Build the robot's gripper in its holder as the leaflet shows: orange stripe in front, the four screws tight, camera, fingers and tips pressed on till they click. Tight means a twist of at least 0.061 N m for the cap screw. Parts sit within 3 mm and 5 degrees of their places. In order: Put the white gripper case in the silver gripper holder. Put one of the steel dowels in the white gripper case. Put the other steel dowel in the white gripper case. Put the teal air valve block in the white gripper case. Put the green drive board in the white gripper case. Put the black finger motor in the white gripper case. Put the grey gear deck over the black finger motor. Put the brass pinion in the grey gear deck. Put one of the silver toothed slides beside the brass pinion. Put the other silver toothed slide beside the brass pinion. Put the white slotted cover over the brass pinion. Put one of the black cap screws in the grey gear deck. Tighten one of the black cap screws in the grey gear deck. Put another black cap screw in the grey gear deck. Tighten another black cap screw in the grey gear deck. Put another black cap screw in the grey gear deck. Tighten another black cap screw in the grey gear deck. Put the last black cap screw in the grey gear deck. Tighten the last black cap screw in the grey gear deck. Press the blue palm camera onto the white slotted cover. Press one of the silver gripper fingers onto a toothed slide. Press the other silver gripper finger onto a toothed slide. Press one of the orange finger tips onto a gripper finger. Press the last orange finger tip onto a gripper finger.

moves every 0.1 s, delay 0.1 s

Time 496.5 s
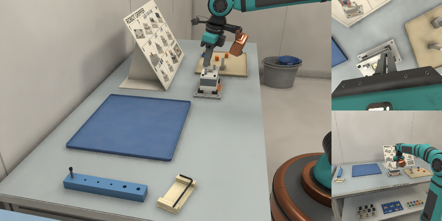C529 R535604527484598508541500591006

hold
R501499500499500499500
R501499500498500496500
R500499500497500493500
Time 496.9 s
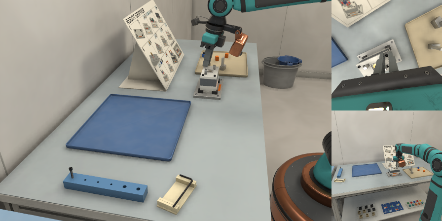C529 R535605527484598507541500591011

R500499499496500492500
R501499499495500491500
R502499499495500491500
R501499500496500493500
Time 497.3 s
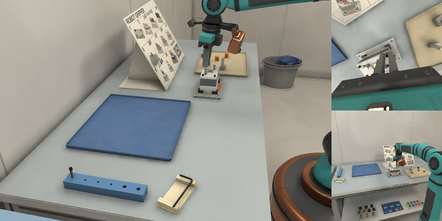C529 R535605527493600503541500591011

hold
R501498500499500499489
hold
hold
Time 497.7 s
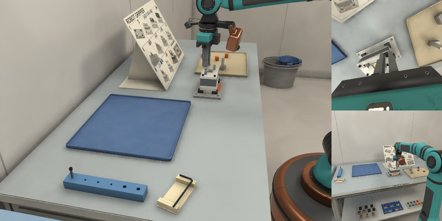C529 R535605527500600500541500591007

hold
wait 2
R501499500500522500500
R501499500500545500500
R501499500500562500500
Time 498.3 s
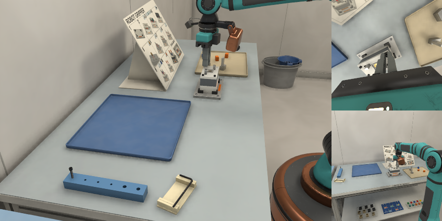C529 R535605527500600500553500585007

R501499500500566500500
R501499499500566500500
R501499499500566500500
R501499499500566501500
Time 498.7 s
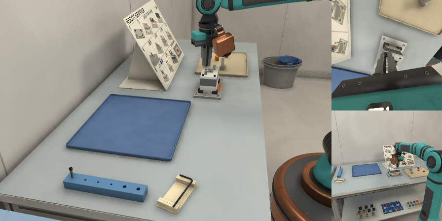C529 R535605527500600501598500522007

R500499499500566501500
R500499499500566501500
R500499499500566501500
R501499499500566501500
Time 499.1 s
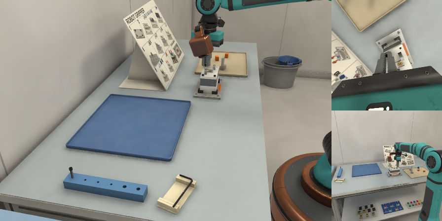C529 R535605527501600501588500453007

R501499499500567501500
R501499499500567501500
R501499500500566501500
R501499500500566501500
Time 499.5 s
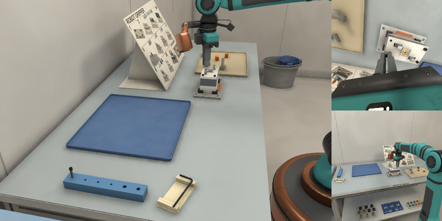C529 R535605527501600500516500401007

R501499500500566501500
R501499500501566501500
R501499500501566500500
R501499500500566500500
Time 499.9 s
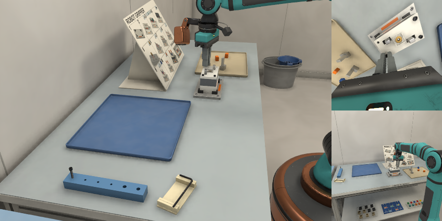C529 R535605527500600500449500414007

R501499500500567500500
R501499500500567500500
R501499500500566500500
R501499500500566500500
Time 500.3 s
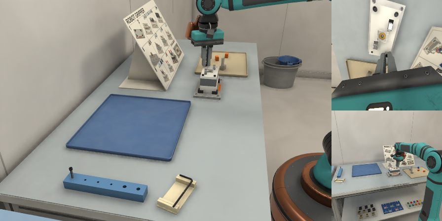C529 R535605527500600500401500488007

R501499500500566500500
R501499500500566500500
R501499500500566500500
R501499500500566500500
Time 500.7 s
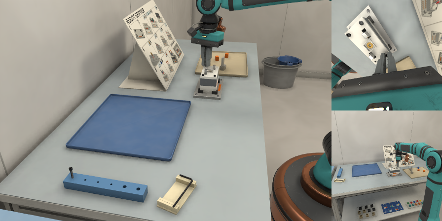C529 R535605527500600500423499564007

R501499500500567500500
R501499500500556500515
R501499500500535500505
hold
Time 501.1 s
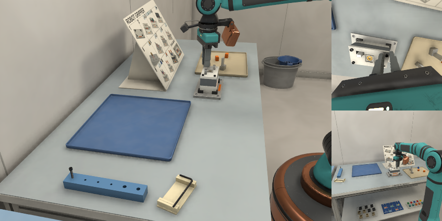C529 R535605527500600501487499599022

hold
R501498500500490500500
R501498500500468500500
R501498500500448500500
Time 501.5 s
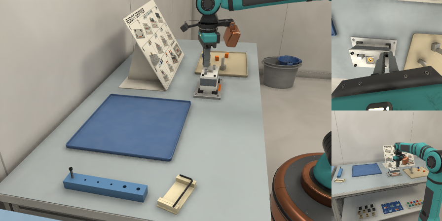C529 R535605527500600501488499599012

R501499500500437500500
R501499499500434500500
R502499499500434500500
R502499500500433500500
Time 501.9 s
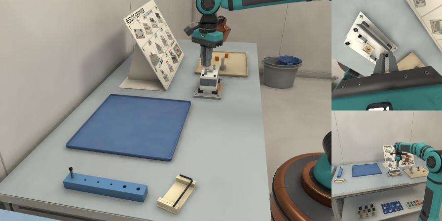C529 R535605527500600500424500564012

R502499500500434500500
R501499500500434500500
R501499500500434500500
R501499500500433500500
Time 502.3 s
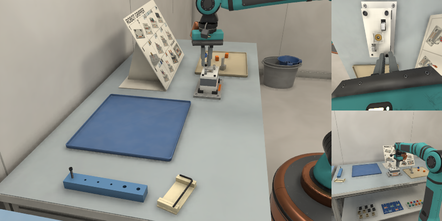C529 R535605527500600500401500489012

R501499500500433501500
R501499500500434501500
R501498500500434501500
R501498500500434500500
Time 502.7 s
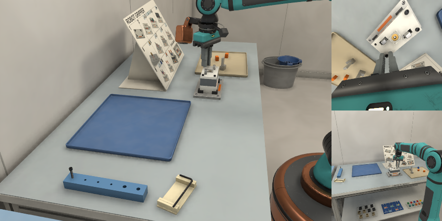C529 R535605527500600500440500420012

R501499500500434500500
R501499500500434500500
R501499500500434500500
R501499500500434500500
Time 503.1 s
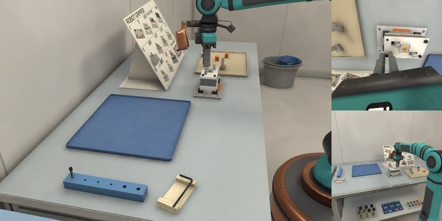C529 R535605527500600500516500401012

R501499500500434500500
R501499500500434500500
R501498500500433500500
R501499500500433499500
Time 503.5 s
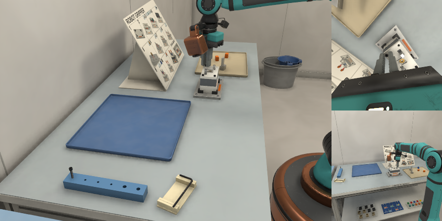C529 R535605527499600500582501443012

R501499500500434499500
R501499500500434499500
R501499500500434500500
R501499500500434500500
